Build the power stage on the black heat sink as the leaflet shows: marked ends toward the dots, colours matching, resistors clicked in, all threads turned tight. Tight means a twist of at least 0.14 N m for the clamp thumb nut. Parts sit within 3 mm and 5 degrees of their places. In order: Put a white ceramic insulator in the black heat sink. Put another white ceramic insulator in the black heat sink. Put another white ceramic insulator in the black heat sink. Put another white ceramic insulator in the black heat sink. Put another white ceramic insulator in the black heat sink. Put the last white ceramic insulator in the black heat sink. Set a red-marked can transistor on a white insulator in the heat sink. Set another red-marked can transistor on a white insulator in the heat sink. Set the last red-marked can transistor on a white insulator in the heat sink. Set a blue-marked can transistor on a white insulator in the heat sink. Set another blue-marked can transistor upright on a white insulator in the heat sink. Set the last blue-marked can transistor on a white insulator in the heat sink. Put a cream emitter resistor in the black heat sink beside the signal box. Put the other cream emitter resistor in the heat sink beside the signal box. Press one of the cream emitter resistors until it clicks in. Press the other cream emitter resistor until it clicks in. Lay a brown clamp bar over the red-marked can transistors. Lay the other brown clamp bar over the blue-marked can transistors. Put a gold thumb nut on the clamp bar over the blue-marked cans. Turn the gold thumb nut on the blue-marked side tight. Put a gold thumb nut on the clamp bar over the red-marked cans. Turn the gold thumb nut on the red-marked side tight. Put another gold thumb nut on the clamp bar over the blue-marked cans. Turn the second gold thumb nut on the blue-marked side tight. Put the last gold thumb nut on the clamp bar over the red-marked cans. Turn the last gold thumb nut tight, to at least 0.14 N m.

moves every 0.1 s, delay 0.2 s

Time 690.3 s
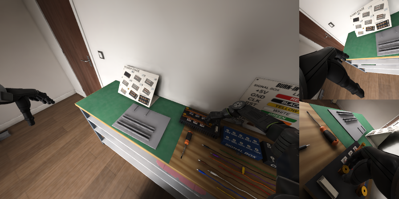C540 R606643355500600501406499534021t511522604i520553605m504556605r492535547l482535543e612575283 L406563311500600500513500401081t513510603i518411604m503410605r489410602l476412586e371543227

R499501499r500499501
R499499496i500502500r500500501l501499502
R499498495r500500502l500499502
Rt501499500m501501500r500499505l501498503
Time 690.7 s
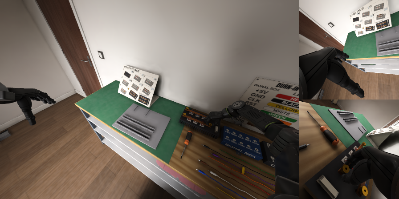C541 R606644354500600500406500534023t511522604i520556605m504557605r492535549l482534544e612575282 L406563311500600499513499401081t513510603i518411604m503410605r489410602l476412586e370543226

Ri500501501l500499504
Rt501499501r500500503
Rr500500502
Rl500500502
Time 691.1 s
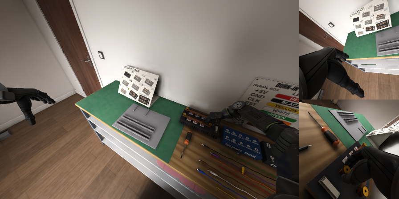C541 R606644354500600500406500534025t512521604i520558606m505558605r492534553l482533548e612575282 L406563311500600500513500401081t513510603i518411604m503410605r489410602l476412586e370543227

Rr500500502
hold
hold
hold
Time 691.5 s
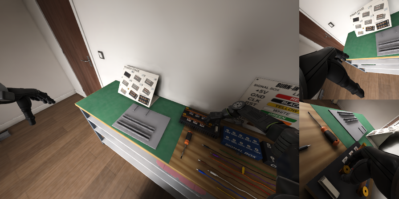C541 R606644354500600500406500534025t512521605i520558606m505558605r492534555l482533550e612575282 L406563311500600500513500401081t513510603i518411604m503410605r489410602l476412586e370543227

R500499498
hold
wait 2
Rt500504500i500496500m500498501
Rt500506500i500494500m500496501
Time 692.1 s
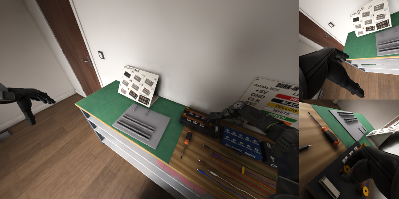C541 R606644354500600500406500534025t512521605i520558606m505558605r492534556l482533550e612575281 L406563311500600500513500401081t513510603i518411604m503410605r489410602l476412586e370543227

Ri500493499m500495500
Rt500506500i500493500m500494500
Rt500501500i499498500m500494500
Rt500503499i499498499m500499499
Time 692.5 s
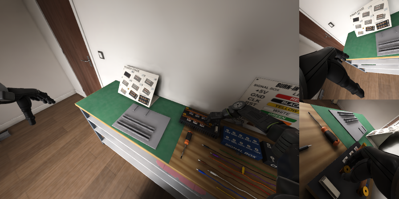C541 R606644354500600500406500534016t512525605i521553606m505553606r492534556l482533550e612575281 L406563311500600500513500401081t513510603i518411604m503410605r489410602l476412586e370543227

R500499499t501509497i499496498m500498498r500500499l500500499
Rt501514496i499493498m500496498r500500497l501500498
R500499499500504500500t502517495i499491498m499494498
R499499499500522500500t502515495i498491497m499493497l501500498e514489483
R499499499500542499500t502513496i498492497m499495497r500500498l501500498
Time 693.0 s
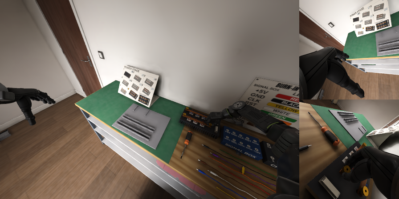C541 R606644354500600500406500535014t512526605i521552606m505552605r492534553l482533549e613574281 L406563311500600500513500401081t513510603i518411604m503410605r489410602l476412586e370543227

R499499498500554500500t502511497i498494498m500497499r500500498
R500499498501557500500t502512497i499493498m500497499r499500498l500500498
R499499498501554501500t502514496i499492498m500495499r499500498l500500498
R499499499502549501500t502515495i499491497m500494497r500500498
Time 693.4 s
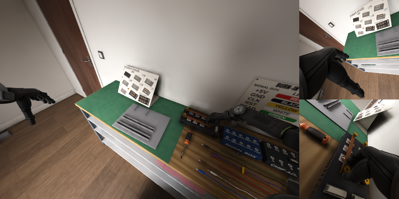C540 R606644354501600499437502578014t512526605i520553606m505552605r492534551l483533546e620568271 L406563311500600500513500401081t513510603i518411604m503410605r489410602l476412586e370543227

R498499499502544501500i498490497r500501498l500500498
R498499499501544501500t503514496r500501498l500501498
R498499499501548501500i498491497m500494498
R499499500502553500500
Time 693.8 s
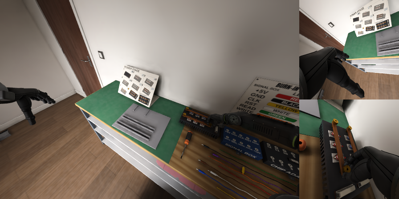C541 R605644353500600498486502599013t510527604i521552606m505553605r492535549l482533544e623564267 L406563311500600499513499401081t513510603i518411604m503410605r489410602l476412586e370543227

R499498501502559499500t505514496m500492497r500501499l500501499
R499498501502564499500
R499498501501567499500
R499498500501564499500
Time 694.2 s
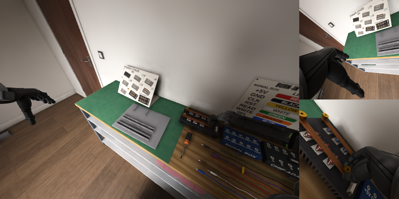C540 R605644354499600499549501587013t511527605i521552606m505553605r492536548l482534543e621567270 L406563311500600500513500401081t513510603i518411604m503410605r489410602l476412586e370543227

R499498499500546499500e482514526
R499498499500525499500
hold
hold
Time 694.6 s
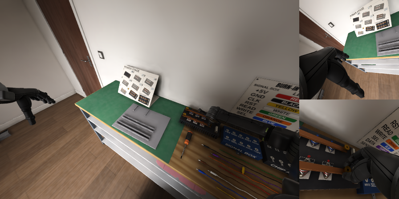C541 R605644354499600501588500547013t512527605i520550605m505553605r492536547l482535543e615572278 L406563311500600499513499401081t513510603i518411604m503410605r489410602l476412586e370543226

hold
hold
Rt502507498i499497499m500496499
R500499499500496500500t499500500i500501500m500499500
R500499499500480500500t500499500m500501500
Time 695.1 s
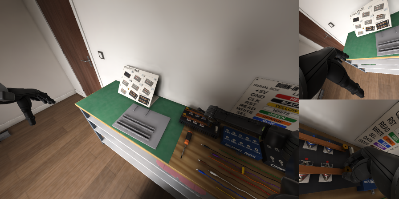C541 R605644354500600500590500545013t512527605i520551605m505553605r492536547l482535543e615573279 L406563311500600500513500401081t513510603i518411604m503410605r489410602l476412586e370543227

R500499498500462500500t500498500i500501500m500502500
R500499498500446500500t500498500i500502500m500502500
R501499498500437500500t500498500i500503500m500503500
R501500498500436500500t500495500i500505500m500504500r500500501l500500502
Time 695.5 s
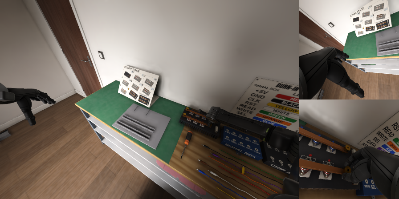C541 R605644354500600500575500567017t512524605i521552605m505555606r492536547l482535543e619569273 L406563311500600500513499401081t513510603i518411604m503410605r489410602l476412586e371543227

R501500498500440500500t501497500r500497503l500499503
R501499498501446500500m500500499r500498505l500498505
R502498500502451500500r500499503l500500503
R502498500502455501500r500500502l500500503
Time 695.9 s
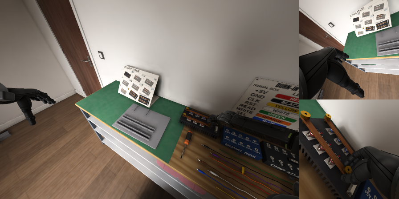C540 R605645353500600498512502599025t512520605i521557605m505559606r492534549l482534545e622565267 L406563311500600500513500401081t513510603i518411604m503410605r489410602l476412586e370543227

R502498501502459501500r500500502
R500497500502470501500i499498499r500499502
Ri500496499r500500502l501500501
R497497498501493500500r500500502
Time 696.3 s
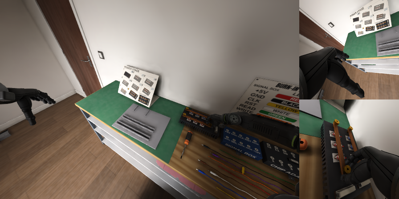C541 R606644353500600499462501593027t512520605i520561606m505558605r492534553l482533548e622566268 L406563311500600499513499401081t513510603i518411604m503410605r489410602l476412586e370543226

hold
Ri500500501l500500501
Ri500501500
Rt500507499i500496500m500496500l500499501
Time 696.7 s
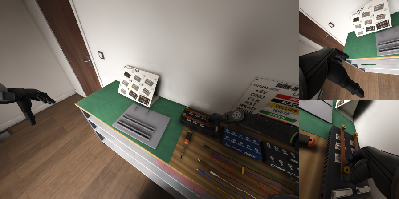C540 R605644354500600500453500588025t512520605i520557605m505558605r492533555l482533549e622566268 L406563311500600500513500401081t513510603i518411604m503410605r489410602l476412586e371543227

Ri500494499
Ri500495500m500496500
Rt500500499i500495500m500496500
Rt500499500i500496500m500496500
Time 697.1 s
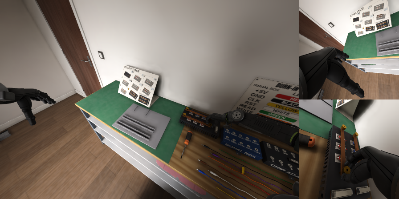C541 R605644354500600500453500588017t512524605i520553605m505554605r492533555l482533550e622566268 L406563311500600499513499401081t513510603i518411604m503410605r489410602l476412586e370543227

Rt500502500i500499500m500499500
Rt501509498i499499499m500498499r500501499l500501499
Rt502515496i499497498m500497498r500500497l501500498
R500500499500506500500t501515495i499495498m500495497
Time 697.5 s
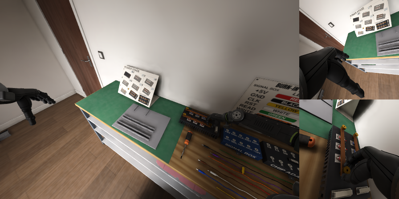C541 R605644354500600500453500588016t512524605i520551606m505553605r492533555l482532550e622566268 L406563311500600500513500401081t513510603i518411604m503410605r489410602l476412586e370543227

R500500499500519500500t501514496i499494498m500494497l501500498
R500500499500531500500t501512496r500500498l500500498
R499499499500538500500r500500498l500500498
R498499499501543501500r500500498l500500498
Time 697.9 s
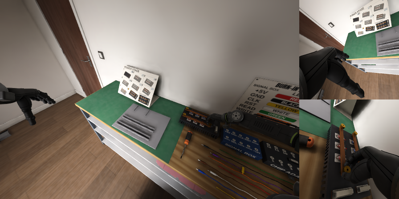C540 R605644354500600499464501593013t512527604i520552605m506553605r492533552l483533548e622565268 L406563311500600500513500401081t513510603i518411604m503410605r489410602l476412586e370543227

R499499500501546500500
R500499501502551500500t503511497m499492497r500500498l500500498
R500499501502558499500
R500499501502564499500
